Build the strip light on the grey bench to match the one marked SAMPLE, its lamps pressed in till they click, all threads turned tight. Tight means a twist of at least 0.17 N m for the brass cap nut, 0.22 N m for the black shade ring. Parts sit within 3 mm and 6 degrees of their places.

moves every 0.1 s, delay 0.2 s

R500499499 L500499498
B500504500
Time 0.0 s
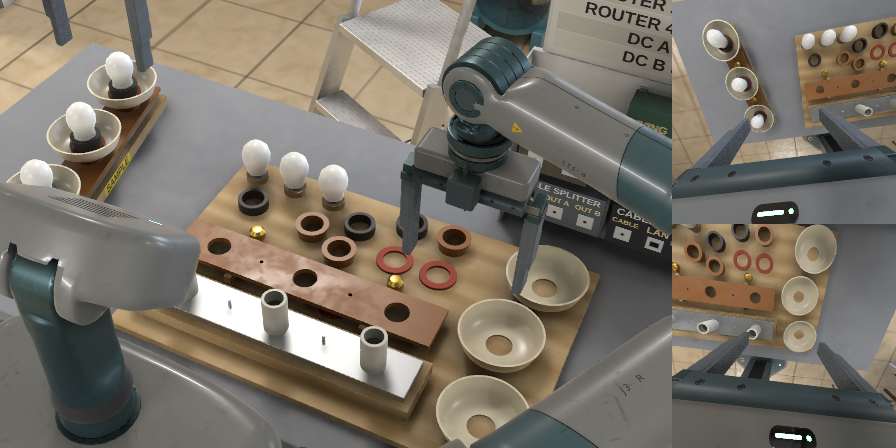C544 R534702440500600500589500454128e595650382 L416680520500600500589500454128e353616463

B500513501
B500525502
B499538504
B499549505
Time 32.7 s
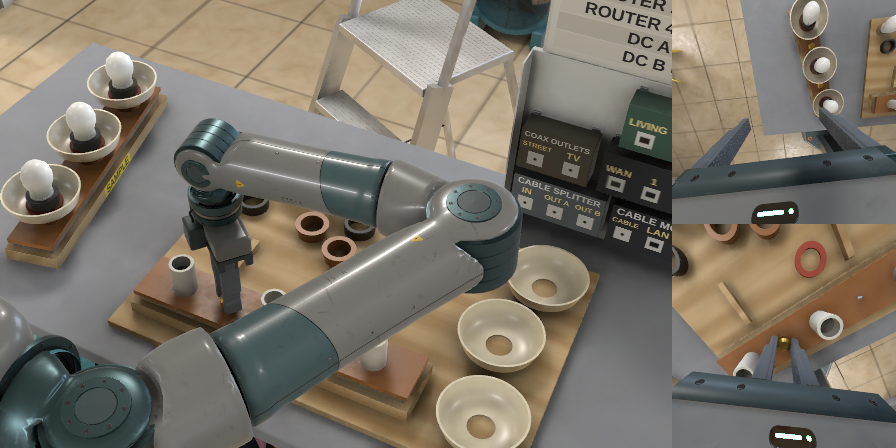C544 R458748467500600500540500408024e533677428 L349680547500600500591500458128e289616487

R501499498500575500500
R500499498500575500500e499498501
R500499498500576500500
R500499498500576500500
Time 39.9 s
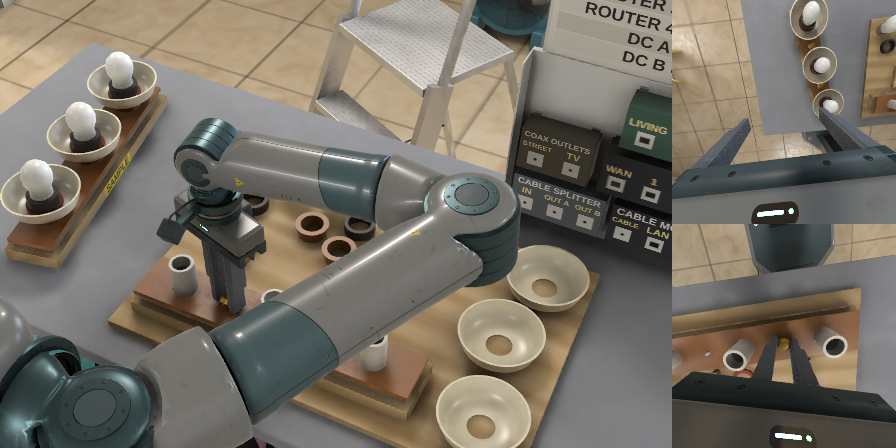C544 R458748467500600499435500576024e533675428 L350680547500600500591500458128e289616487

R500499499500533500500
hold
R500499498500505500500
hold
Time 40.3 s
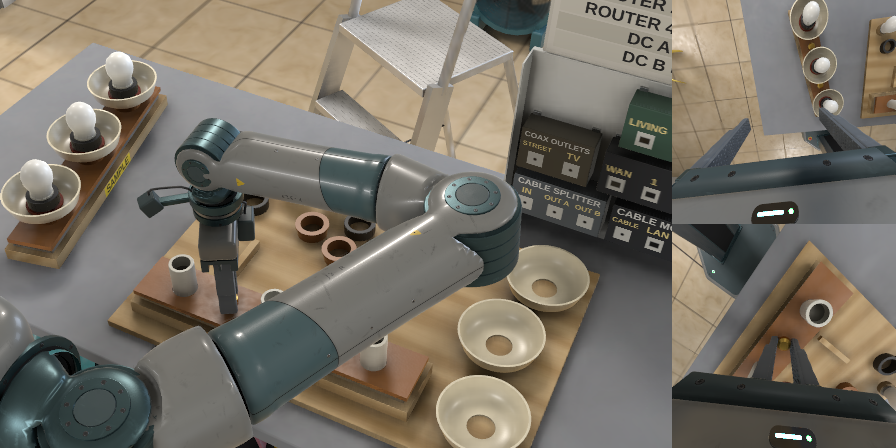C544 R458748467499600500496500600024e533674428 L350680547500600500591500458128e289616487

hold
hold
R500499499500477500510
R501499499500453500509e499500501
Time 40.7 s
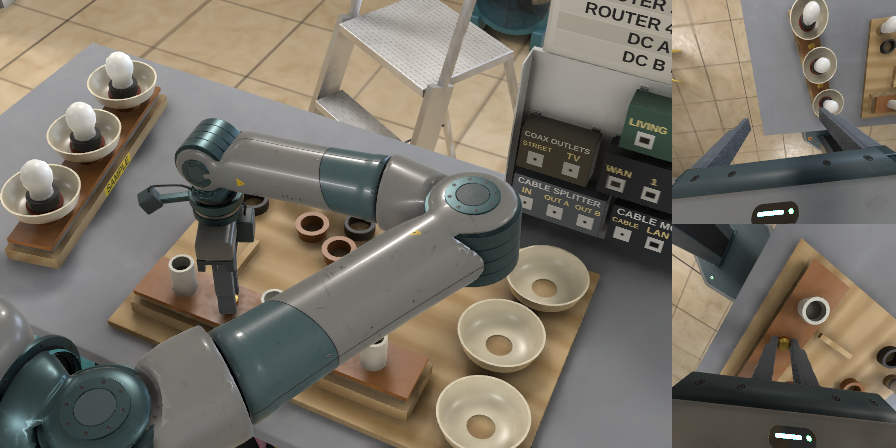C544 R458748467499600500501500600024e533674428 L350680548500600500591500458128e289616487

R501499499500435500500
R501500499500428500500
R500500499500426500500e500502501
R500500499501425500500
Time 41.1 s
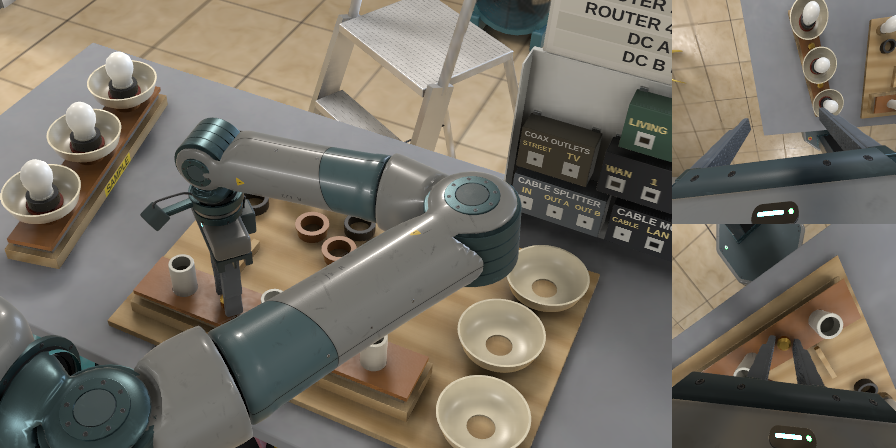C544 R458748467500600499453501588033e533674428 L349680547500600500591500458128e289616487

R500499499501424500500
R500499498500424500500e501502500
R500499498500425500500
R500499499500425500500
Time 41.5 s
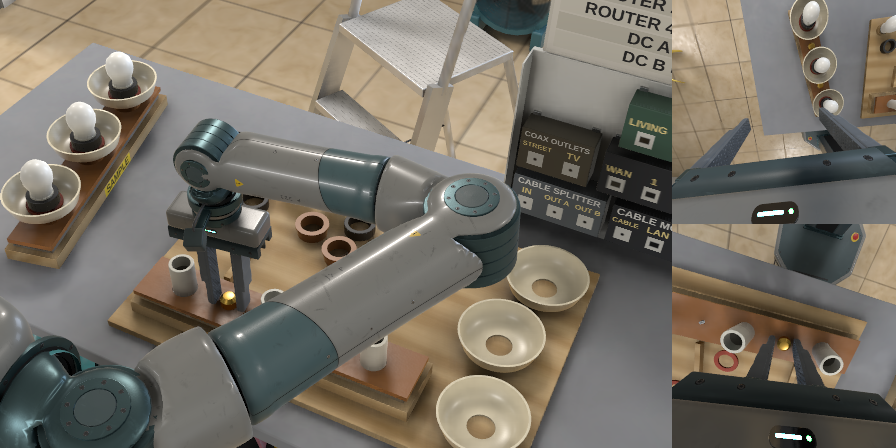C544 R458748467500600500403500523033e533675428 L350680547500600500591500458128e289616487

R500499499500425501500e502502498
R500499499500425501500
R500499499500425500500
R500499499500424500500
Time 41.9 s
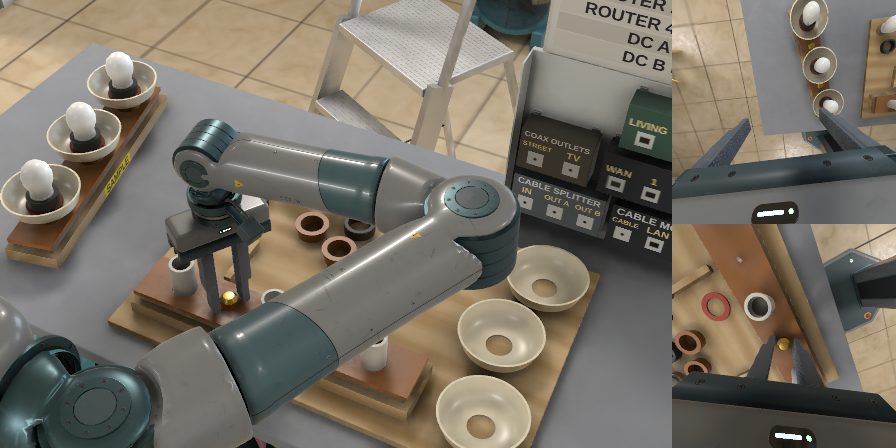C544 R458748467500600500418500443033e533676428 L349680547500600500591500458128e289616487

R500500499500424500500e501503500
R500500499500425500500
R501499499500425500500
R500500499500425500500e500501500
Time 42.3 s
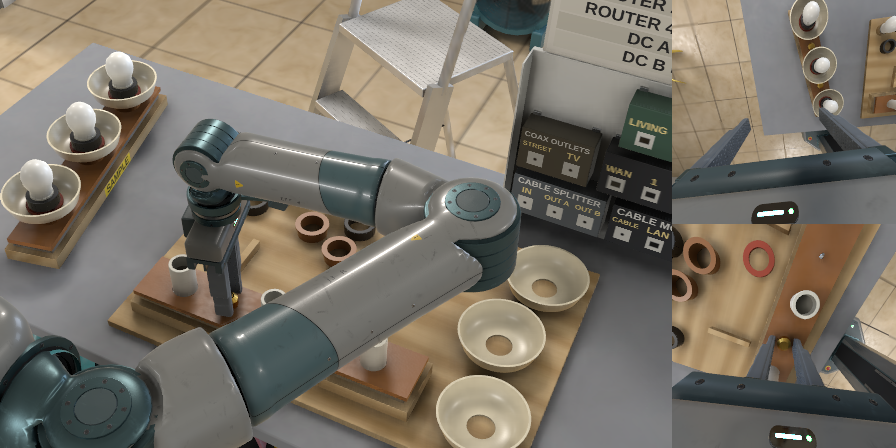C544 R458748467500600500479500402033e533677428 L350680547500600500591500458128e289616487

R500499499500425500500
R500499499500425500500
R500499499500425500500
R500499498500424500500e500502500
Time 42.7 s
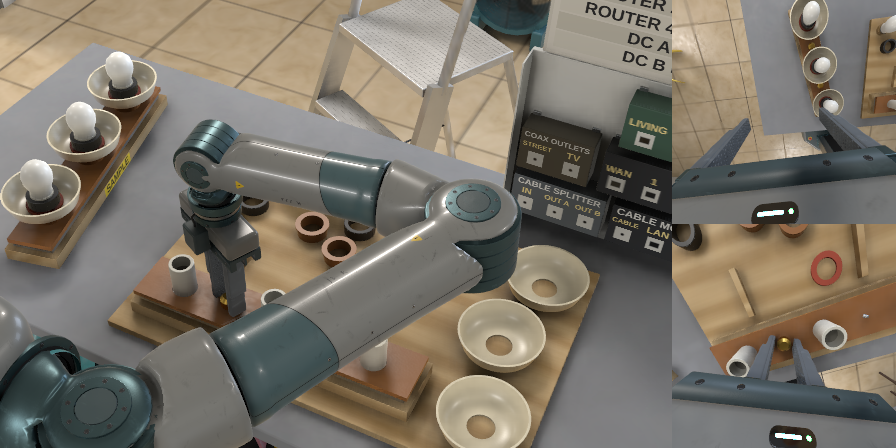C544 R458749467500600500567500426033e533677428 L350680547500600500591500458128e289616487

R501499498500424500500
R501499498500425500500
R500500499500426500500e499501501
R500500499500435500500
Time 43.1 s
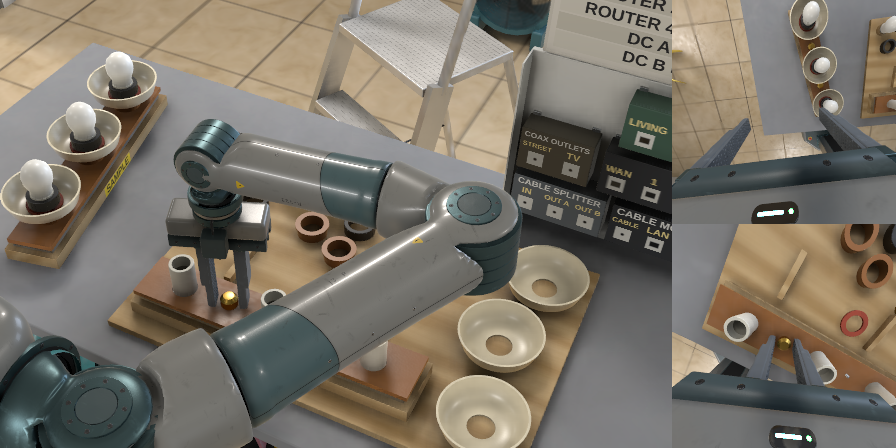C544 R458748467500600500600500502033e533678428 L350680547500600500591500458128e289616487

R500499499500449500479
R500499499500485500500
R500499499500524500500
R500499499500554500500e499499501
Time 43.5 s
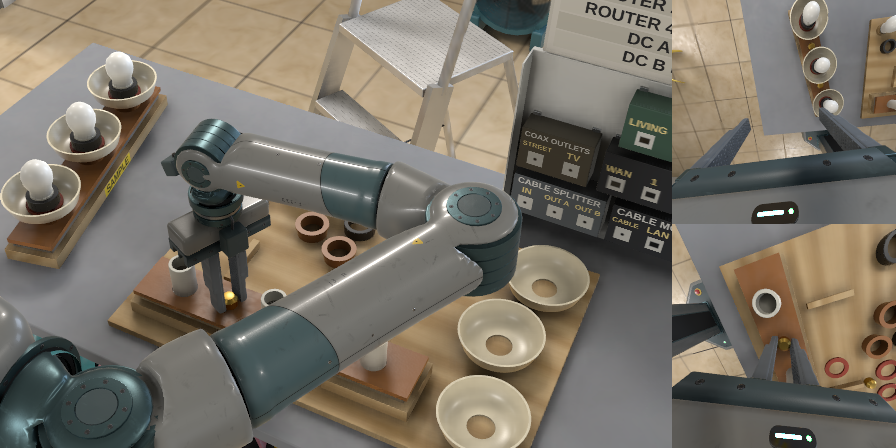C544 R458748467500600500576500565024e533678428 L350680547500600500591500458128e289616487

R500499499500569500500
R500499499500574500500
R500499499500575500500e500499500
R500499499500575500500
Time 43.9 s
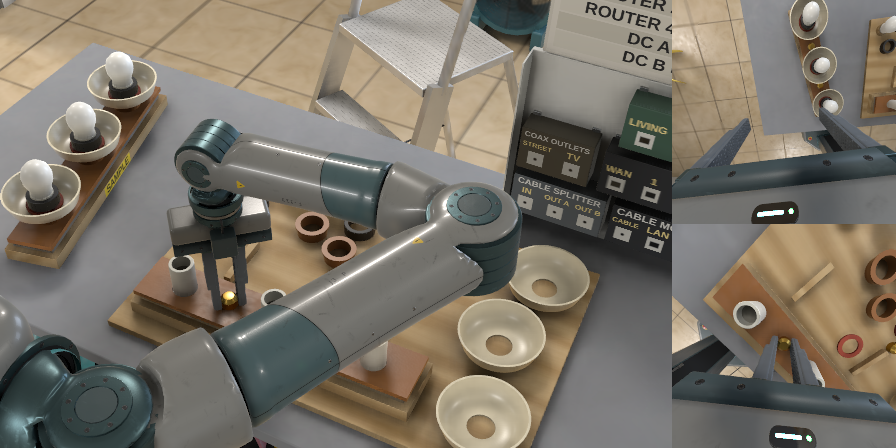C544 R458748467500600500599500515023e533678428 L350680547500600500591500458128e289616487

R500499499500576500500e501496499
R500499499500576500500
R500499499500576500500
R500499499500576500500
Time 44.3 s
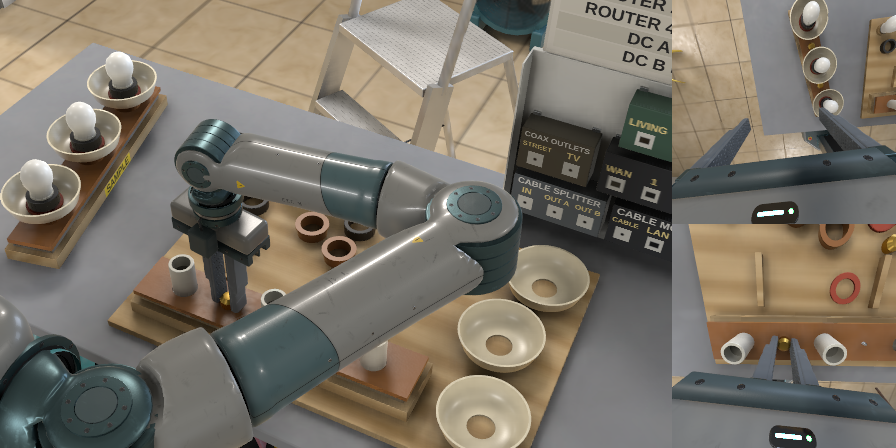C544 R458749467500600500583500444023e533678428 L350680547500600500591500458128e289616487

R500499499500576500500e499498501
R500499499500576499500
R500499499500576499500
R500499499500576500500e500497500
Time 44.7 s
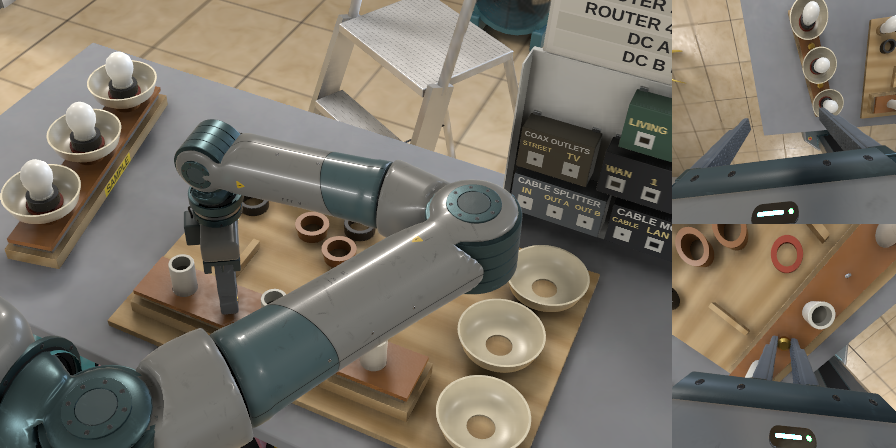C544 R458749467500600500502500400023e533677428 L350680547500600500591500458128e289616487

R500499499500576500500
R500499499500576500500
R500499498500575500500
R500499498500575500500e501498499
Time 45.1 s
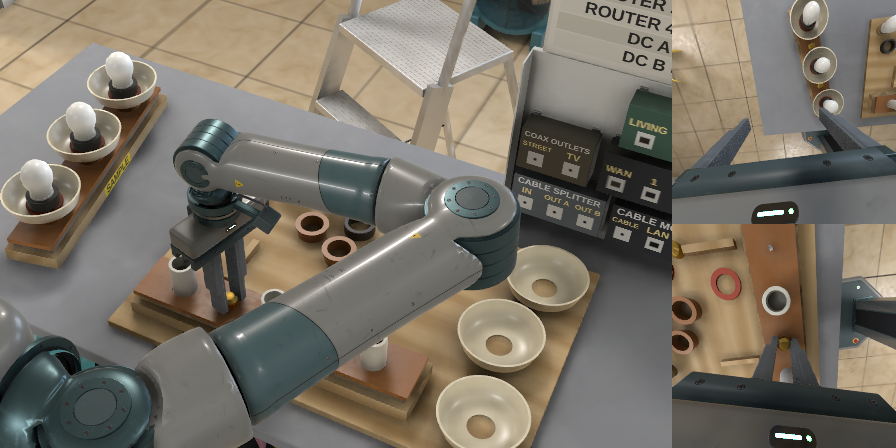C544 R458749467500600500433500426023e533676428 L350680547500600500591500458128e289616487

R500499498500576500500
R500499498500576500500
R500499499500576499500e501498500
R500499499500576499500
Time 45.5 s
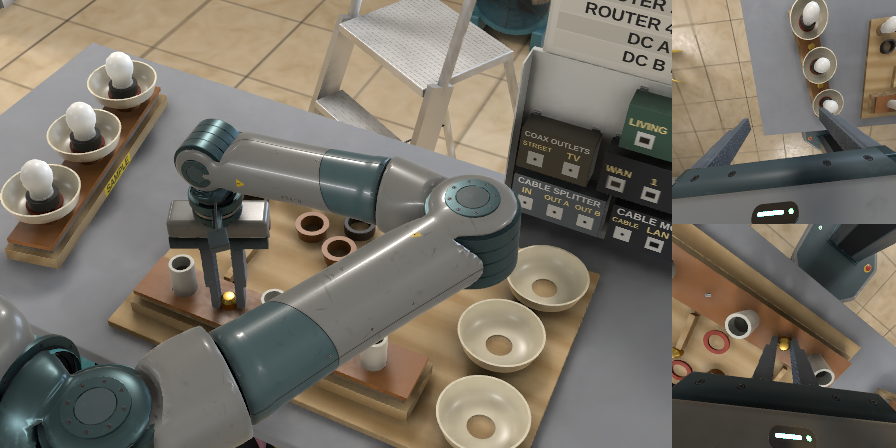C544 R458749467500600500400500501023e533676428 L350680548500600500591500458128e289616487

R500499499500576499500
R500499499500576499500e498497502
R501499499500574499500
R501499499500557500500
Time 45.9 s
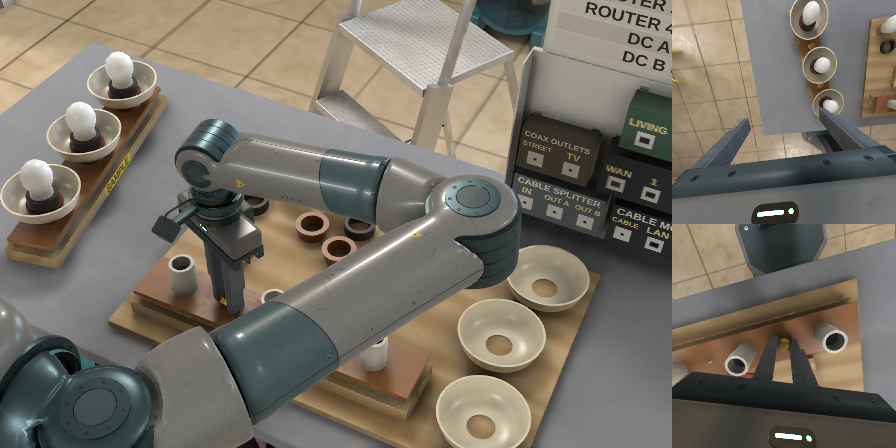C544 R458749467500600500444500583022e533675428 L350680547500600500591500458128e289616487

hold
R501499498500514500500
hold
hold
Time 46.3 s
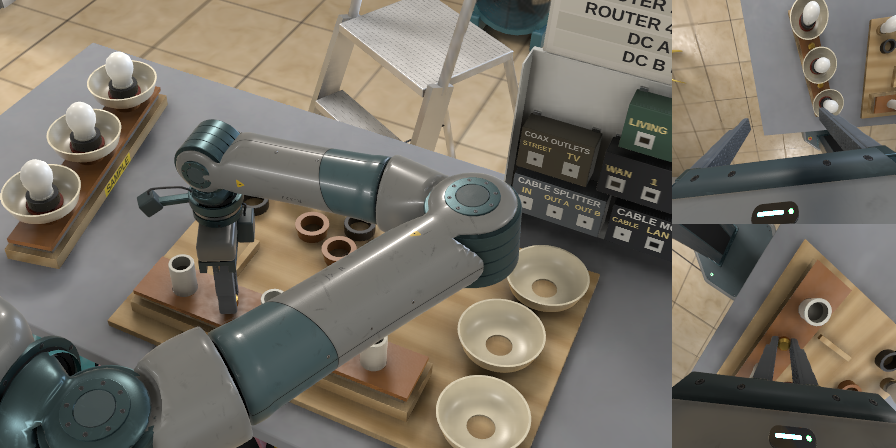C544 R458749467500600500499500600022e533675428 L349680547500600500591500458128e289616487

hold
R500499499500477500511
R500499499500453500500e498499502
R500499499500435500500
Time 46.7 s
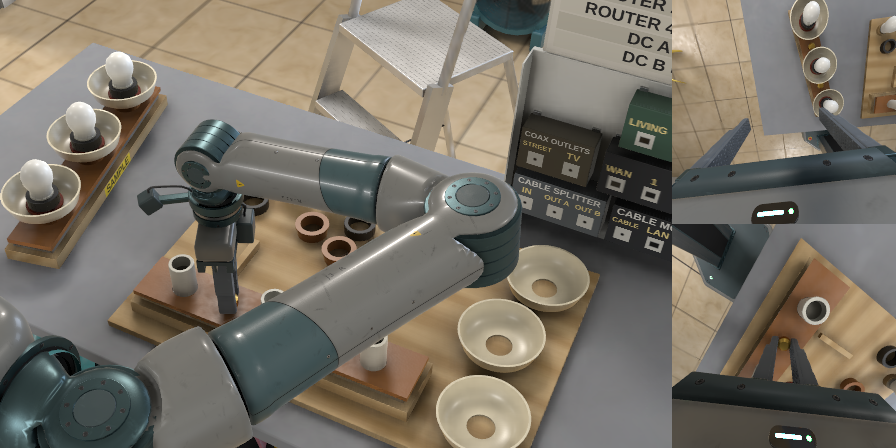C544 R458749467500600500500500600027e533675428 L349680548500600500591500458128e289616487

R500499499500428500500
R500500499500426500500
R500500499500425500500e500502501
R501500499500424500500
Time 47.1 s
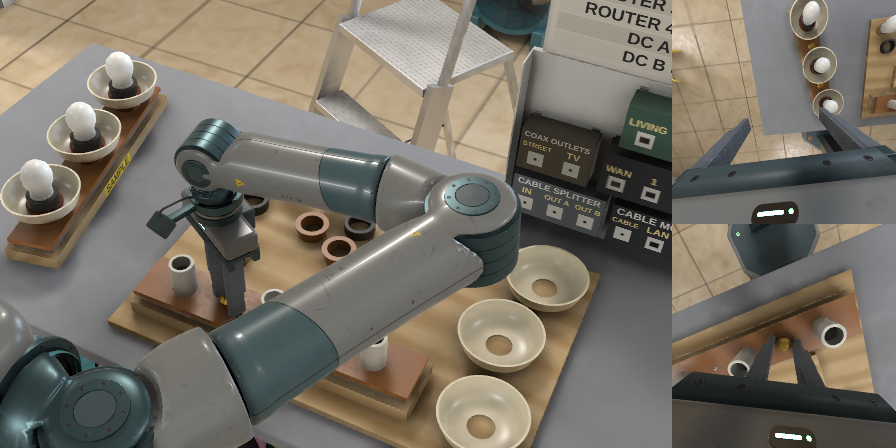C544 R458748467500600500444500583033e533675428 L350680547500600500591500458128e289616487

R501499498500424500500
R500499498500424500500
R500499499500425500500e501502500
R500499499500425501500
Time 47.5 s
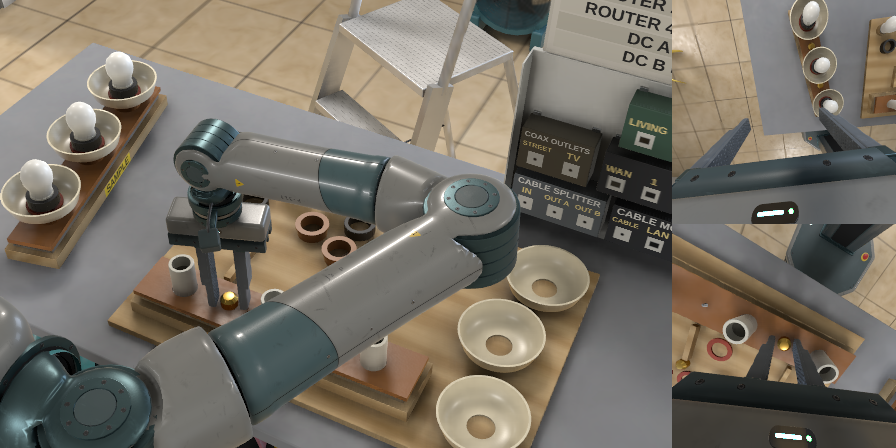C544 R458749467500600499400500503033e533676428 L350680547500600500591500458128e289616487

R500499499500425501500
R500499499500425501500e501502499
R500500499500425500500
R500500499501425500500
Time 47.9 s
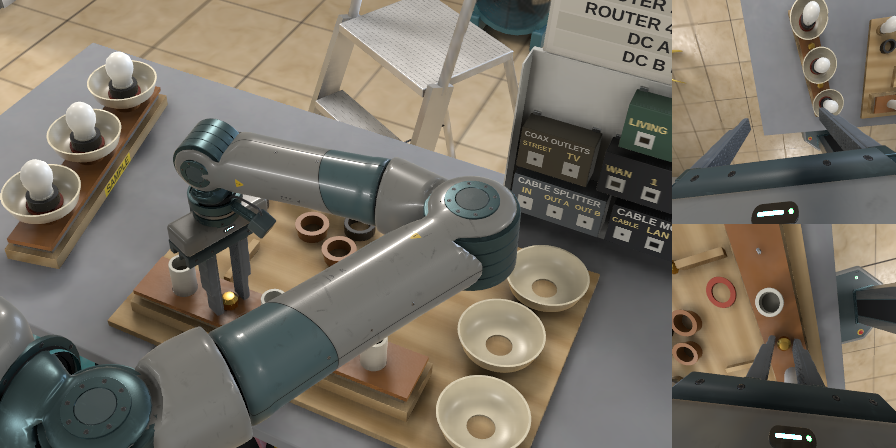C544 R458749467500600500425500434033e533676428 L350680547500600500591500458128e289616487

R500500498500424500500e500502500
R500499499500424500500
R500499499500425500500
R500499499500425500500e500502500
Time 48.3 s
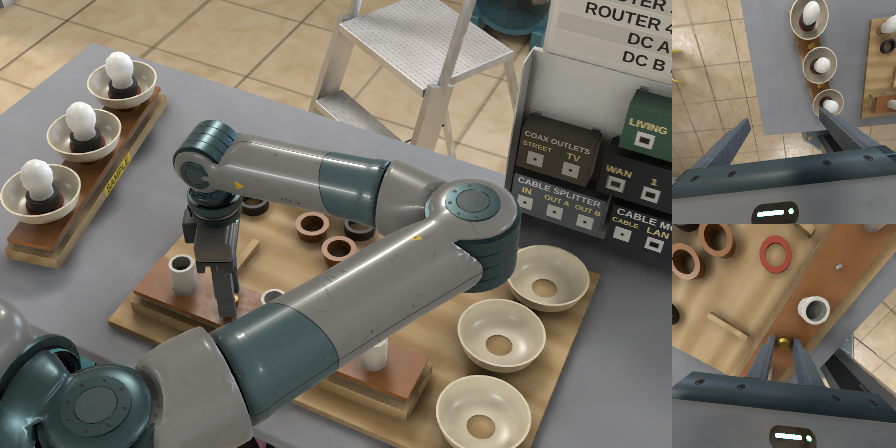C544 R458749467500600500510500401033e533677428 L349680547500600500591500458128e289616487

R500499499500425500500
R501499499500425500500
R501499499500425500500e501501499
R501499499500424500500
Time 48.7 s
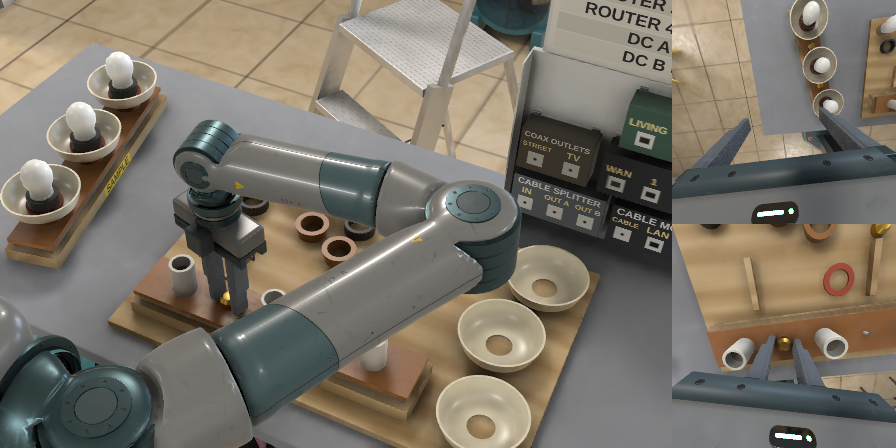C544 R458749467500600500575500433033e533677428 L350680547500600500591500458128e289616487

R500499498500424500500
R500499498500425500500
R500500498500435500500e499502501
R500500499500449500479
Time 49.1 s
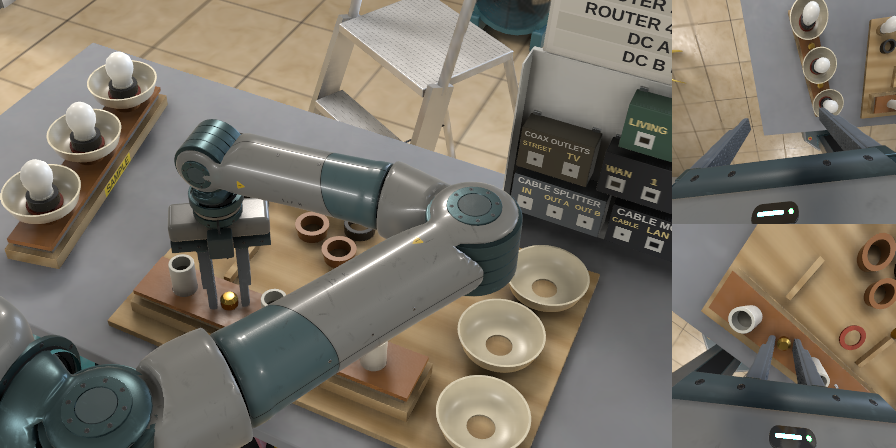C544 R458749467500600500597500523033e534678428 L350680547500600500591500458128e289616487

R500499499500484500500
R500499499500523500500
R500499499500552500500e500499500
R500499499500566500500
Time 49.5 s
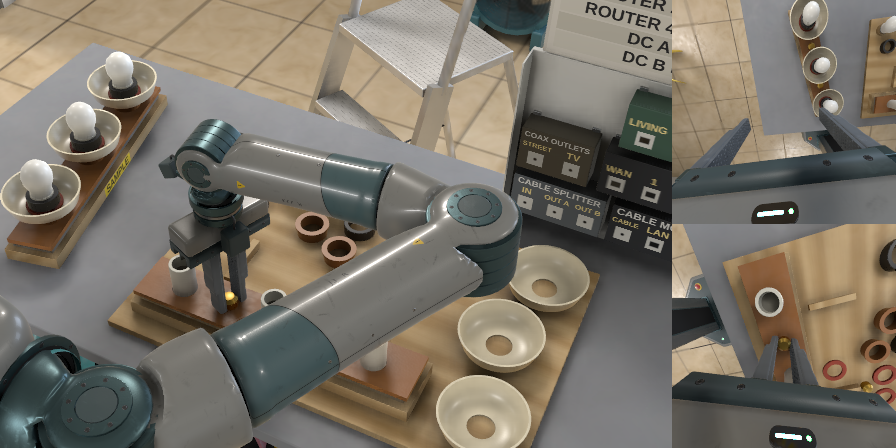C544 R458749467500600500577500564023e534678428 L350680547500600500591500458128e289616487

R500499499500571500500
R500499499500573500500e501497499
R500499499500573500500
R500499499500573500500
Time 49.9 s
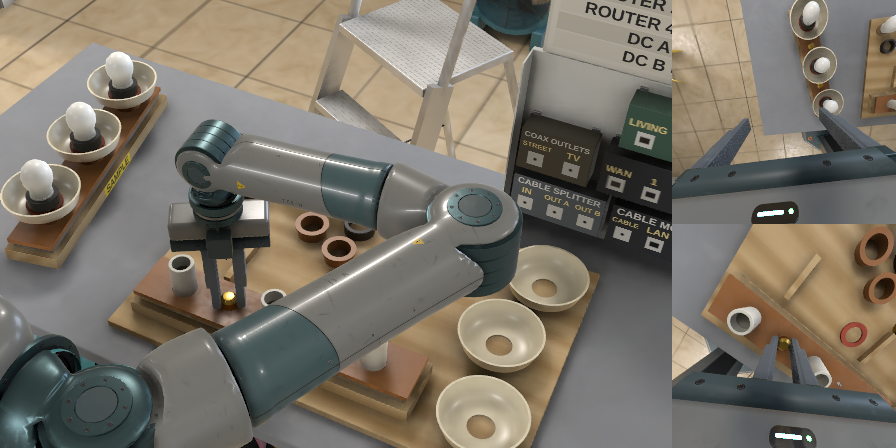C544 R458749467499600500600501497023e534678428 L350680547500600500591500458128e289616487

R500499499500573500500
R500499499500573500500e498499502
R501499499500573500500
R501499499500573500500e499497501
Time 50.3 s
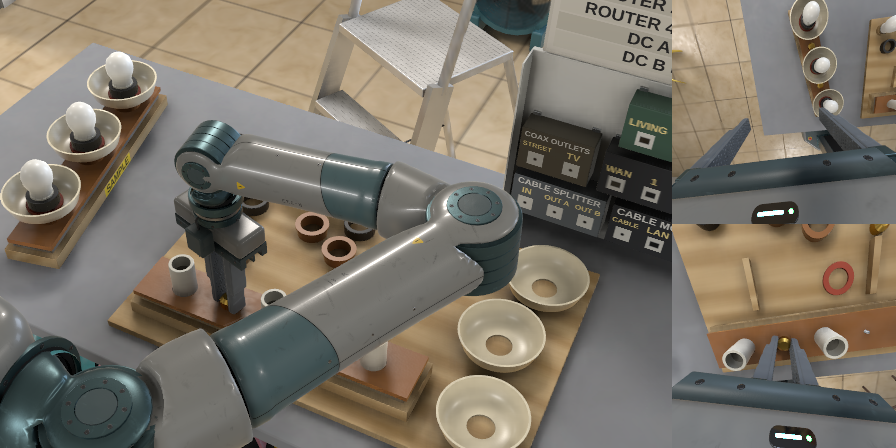C544 R458749467500600500573501432023e534678428 L350680547500600500591500458128e289616487

R501499499499573500500
R501499499499573500500
R501499499500573500500e500497500
R501499499500573500500
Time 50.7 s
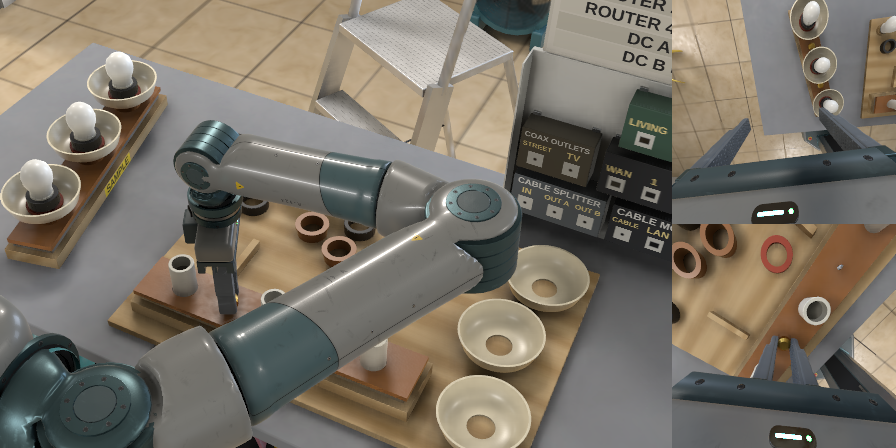C544 R458749467500600500490500400023e533677428 L349680547500600500591500458128e289615487

R500499498500573500500
R500499498500573500500
R500499498500573500500e499498501
R500499498500573500500
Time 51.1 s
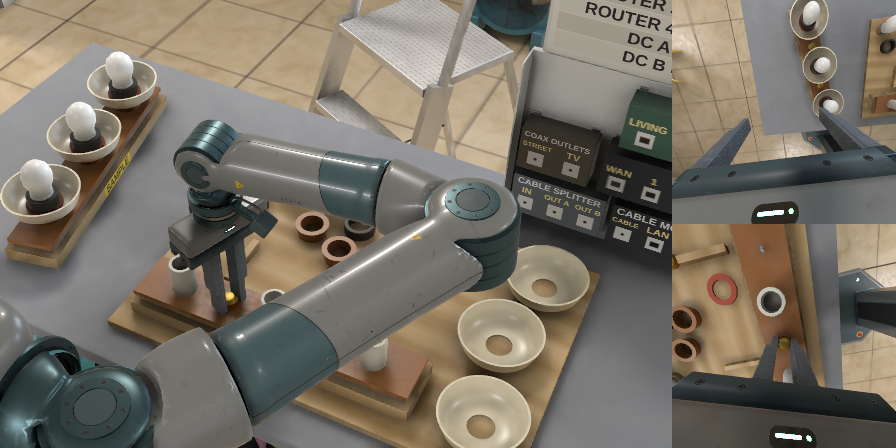C544 R458749467500600500420500440023e533676428 L349680547500600500591500458128e289616487

R500499498500574500500
R500499498500573500500e500497500
R500499498500564500500
R500499498500552500500
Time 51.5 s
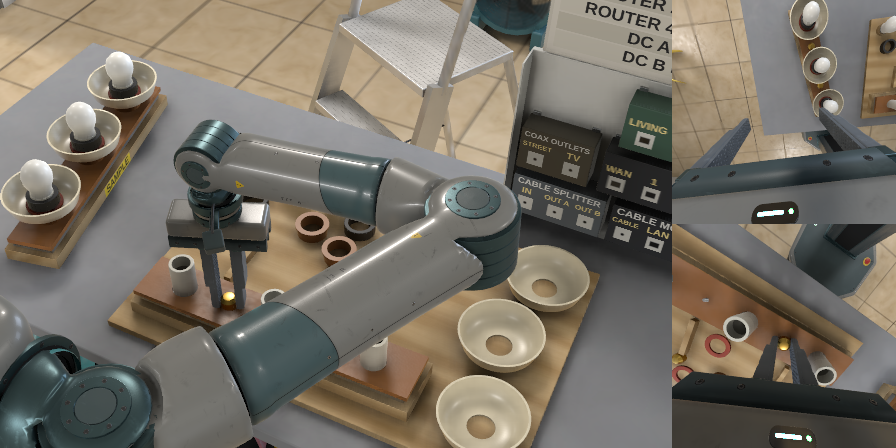C544 R458749467500600500402500518023e533676428 L350680548500600500591500458128e289616487

R500499498500543500500
R500499498500539500500
R500499498500537500500e500498500
R500499498500536500500
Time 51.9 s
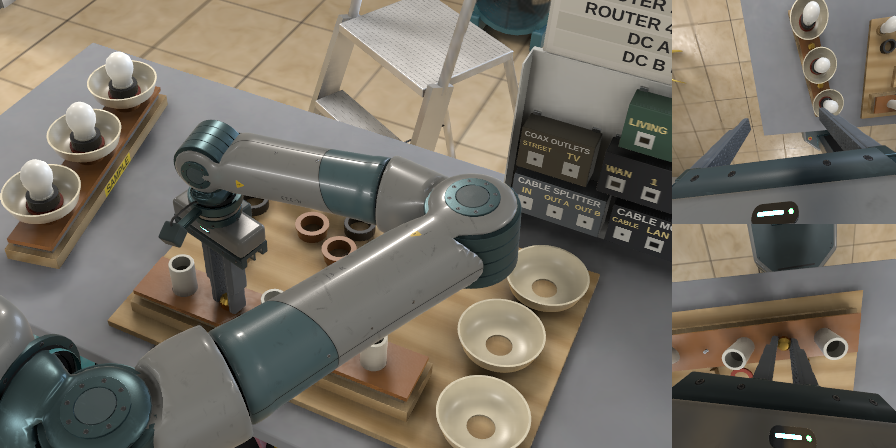C544 R458749467500600500428500570023e533675428 L350680548500600500591500458128e289616487

R500499499500495500500
hold
hold
hold
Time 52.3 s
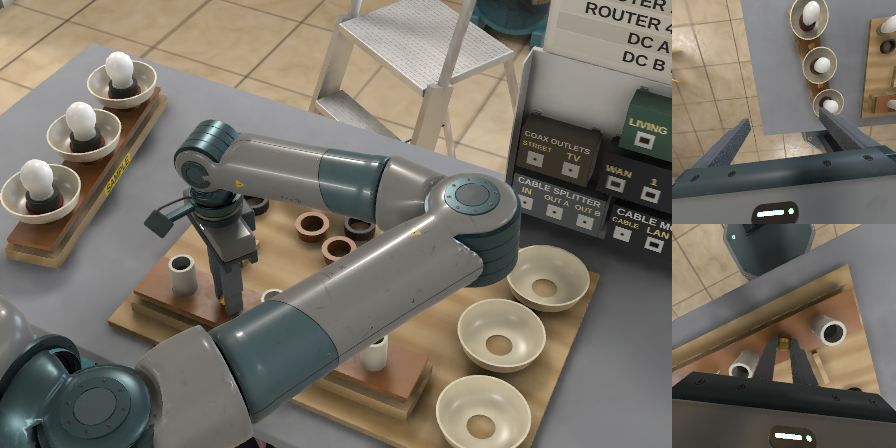C544 R458749467500600500445500584023e533675428 L349680547500600500591500458128e289616487

hold
R500499499500503500500
R500499499500508500500
R500499499500512500500
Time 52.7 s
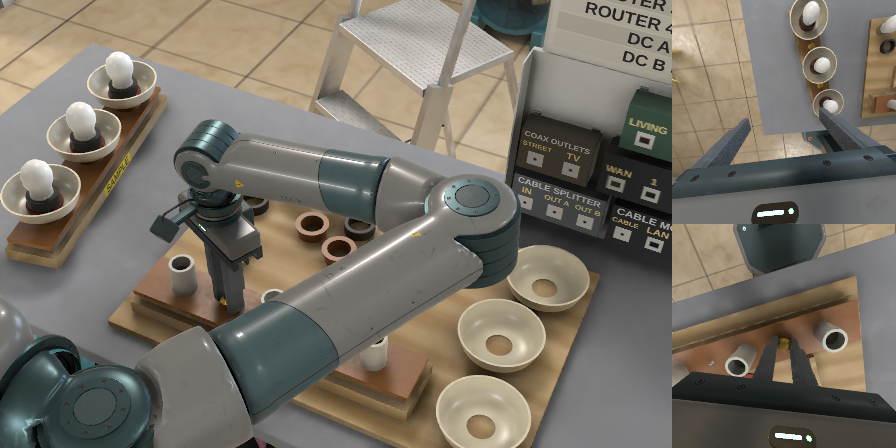C544 R458749467500600500437500578022e533675428 L350680547500600500591500458128e289616487

R500499499500513500500
R500499499500511500500
R500499499500509500500
hold
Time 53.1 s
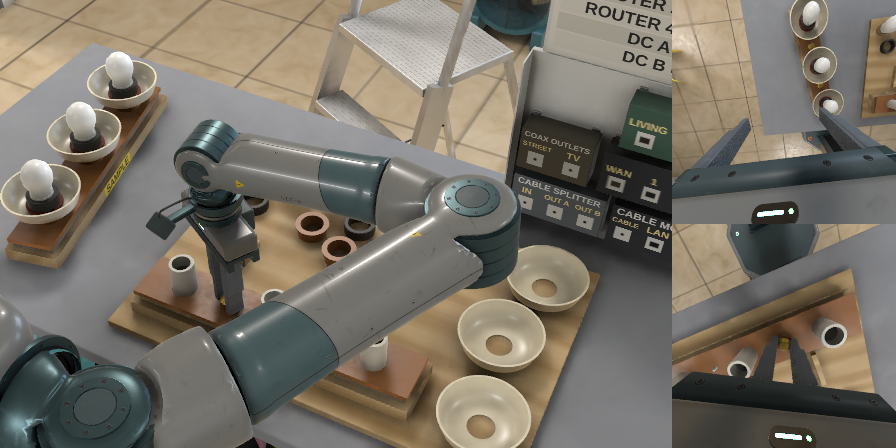C544 R458749467500600500446500584022e533675428 L350680547500600500591500458128e289616487

hold
hold
hold
R500499499500501500513
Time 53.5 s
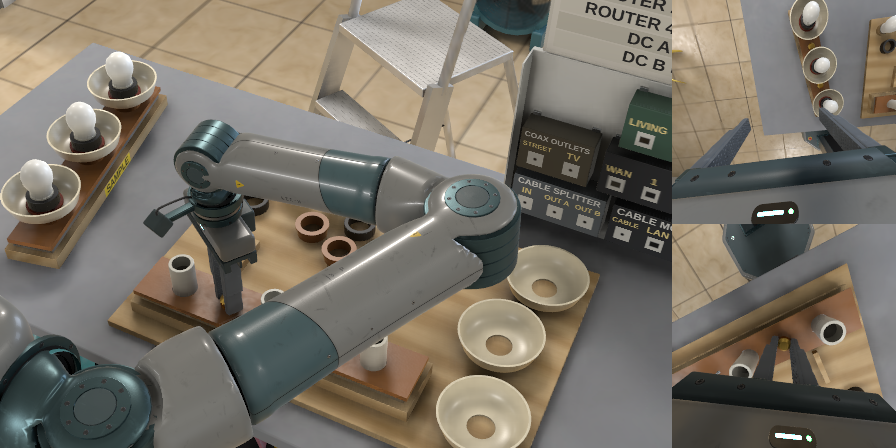C544 R458749467500600500451500587022e533675428 L350680547500600500591500458128e289616487

hold
hold
hold
R500499498500498500500
R500495498500487500500
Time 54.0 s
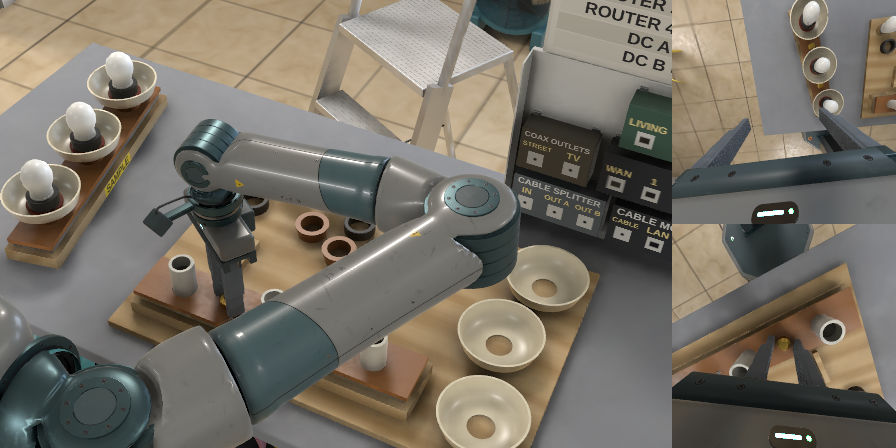C544 R458749467500600500452500587035e533675428 L350680547500600500591500458128e289616487

R501491499501472500500
R502485499501454500500
R504482500500441500500e501492497
R511483502500435500500e506493491
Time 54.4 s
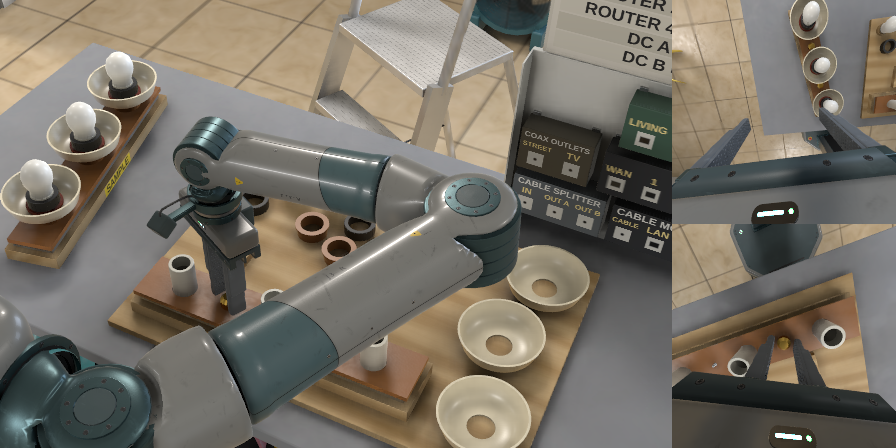C544 R458747467500600500436500577035e533675428 L350680547500600500591500458128e289616487

R518487504500433500500e507497488
R528491507500435500500e513503481
R535495509500438500500e514504478
R541498510500440501500
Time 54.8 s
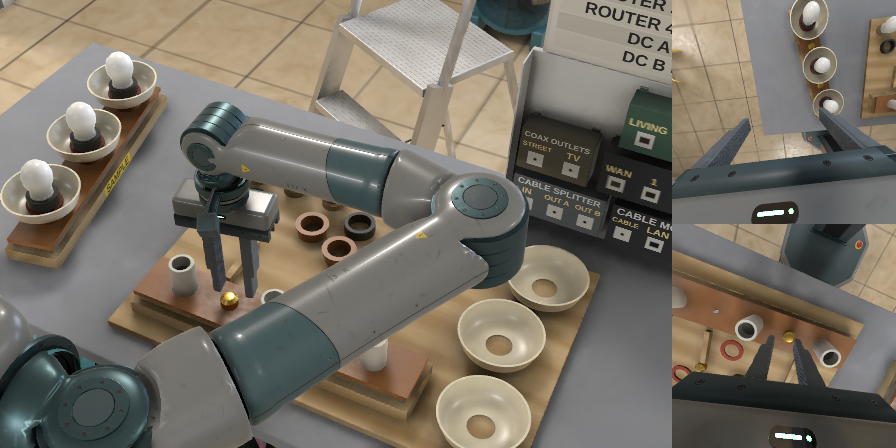C544 R462742468500600500401500516035e535673426 L349680547500600500591500458128e289616487

R544500511500441500500
R546502512500442500500
R547503512500442500500
R548504512500442500500e510507480
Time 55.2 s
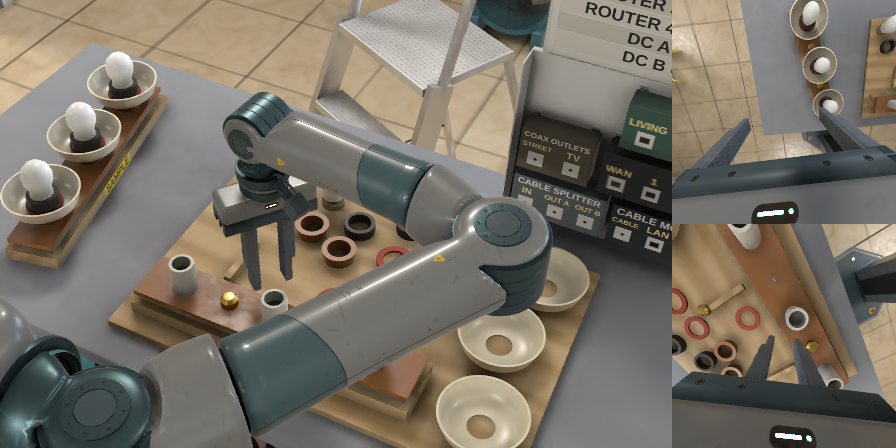C544 R475742472499600500413499451035e539675418 L350680547500600500591500458128e289616487

R548505513501442500500e509505481
R548506512501442500500
R547507512501441499500
R546508512501441499500
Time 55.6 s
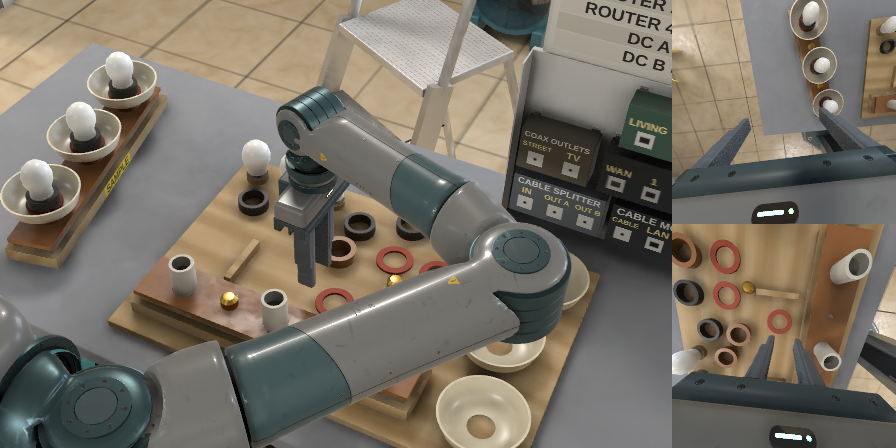C544 R490743477499600499460499408035e543677411 L350680547500600500591500458128e289616487

R545508512500441499500
R543508511500441499500
R538508510500440500500e502505495
R533507508501439500500e501502497
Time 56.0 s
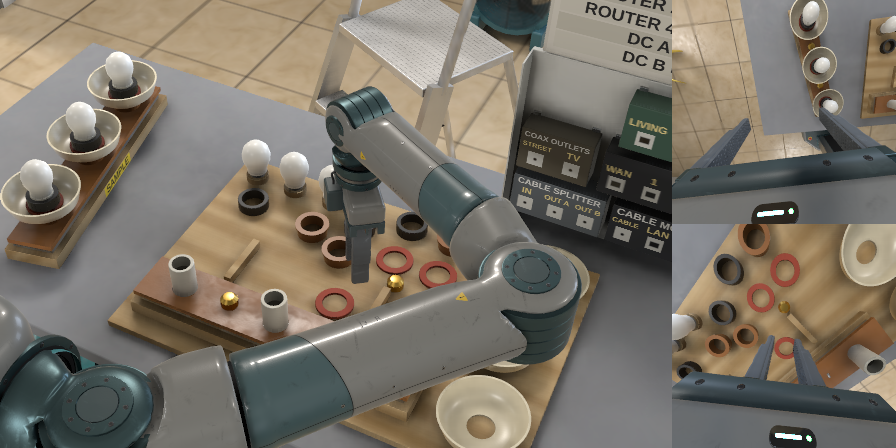C544 R505746481500600499525500403035e545680406 L350680547500600500591500458128e289616487

R526505507501442500500
R520504505501449499500
R513502503500462499500
R507501501500476499500
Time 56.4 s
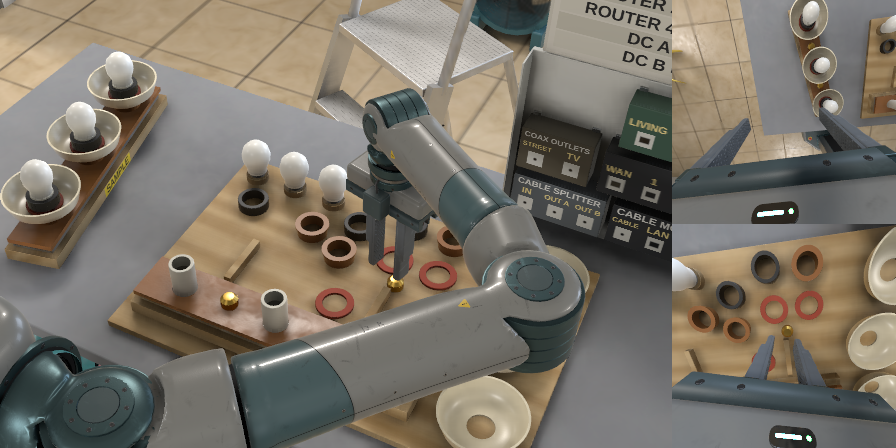C544 R515748484499600499575500434035e546681404 L350680547500600500591500458128e289616487

R503500500
hold
hold
hold
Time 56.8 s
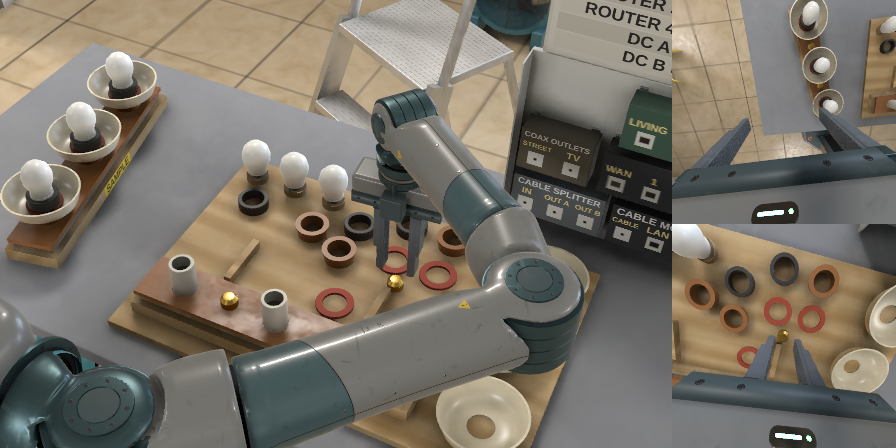C544 R519749485500600499593500463035e546681404 L350680547500600500591500458128e289616487

hold
R500507500
R500515500
R499524500
R499526499
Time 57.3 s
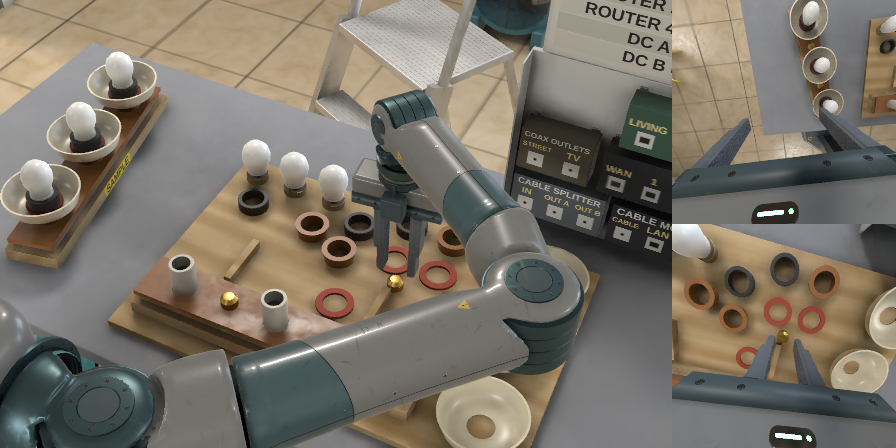C544 R519750485500600500593499464035e546681404 L350680547500600500591500458128e289616487

R499521499
R500513499
hold
R500502499501500500475
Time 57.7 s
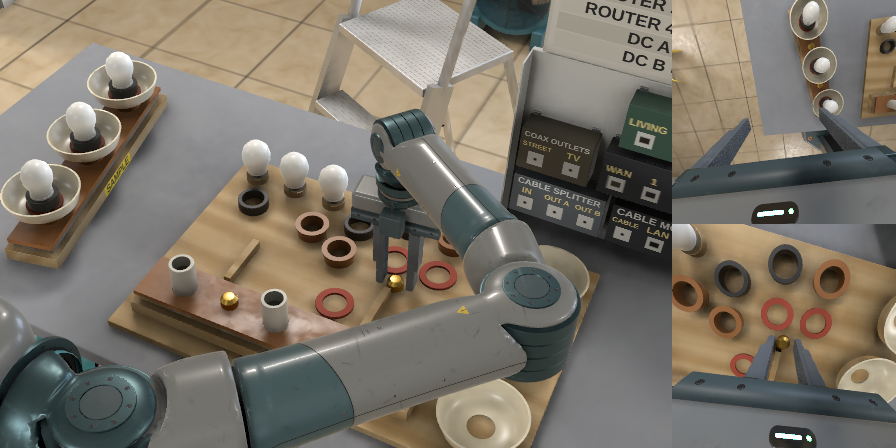C544 R519758485500600499593499464035e546685405 L350680547500600500591500458128e289616487

hold
hold
hold
hold
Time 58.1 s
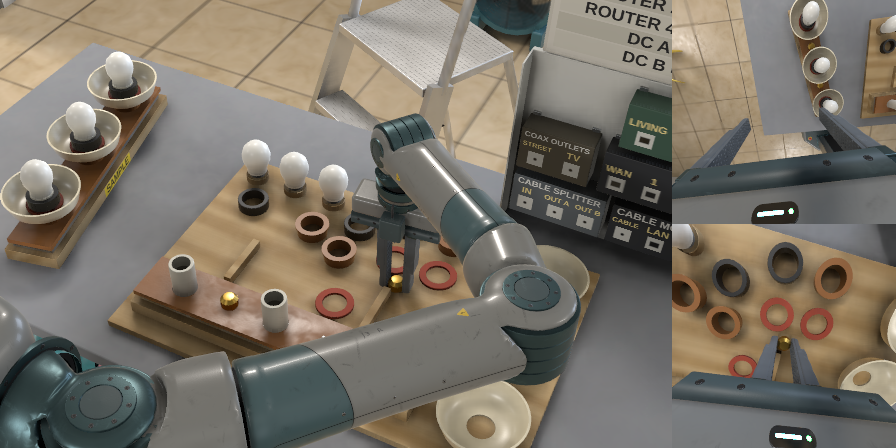C544 R519759485500600500593500464024e546686404 L350680547500600500591500458128e289616487

hold
R500493499500495500500
R499484499500489500500
R497473496500483500500
R492467490500478500500
R483466477500476500500
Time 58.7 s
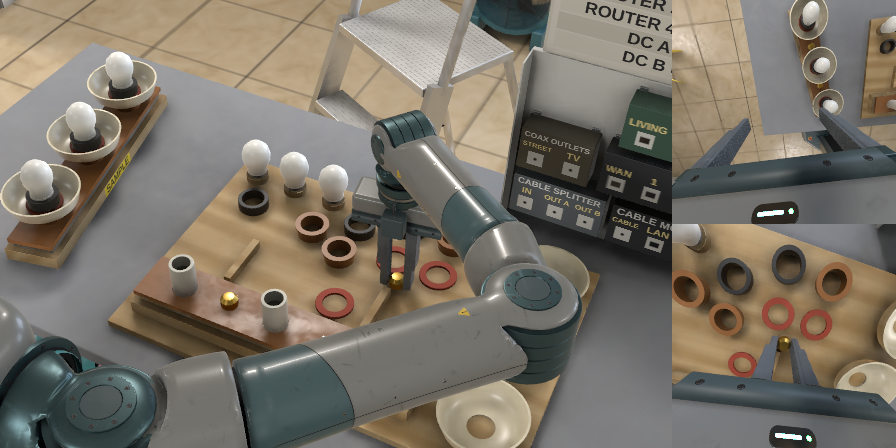C544 R519756485500600500595500470024e546685404 L350680547500600500591500458128e289616487

R473468464500475500500e506483481
R462476450499474500500
R456483442499475501500
R453492439499477501500
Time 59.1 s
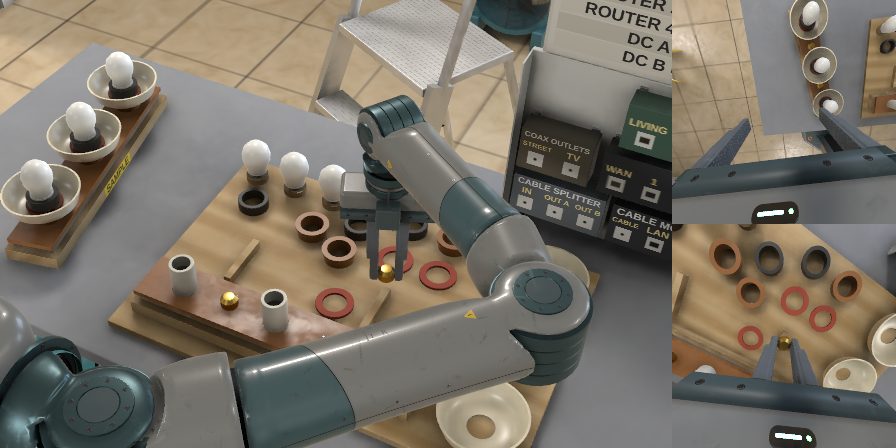C544 R513746478501600501600499496024e547681400 L350680547500600500591500458128e289616487

R455497440499480501500
R462501449499486501500
R471503461499491501500
R481504475
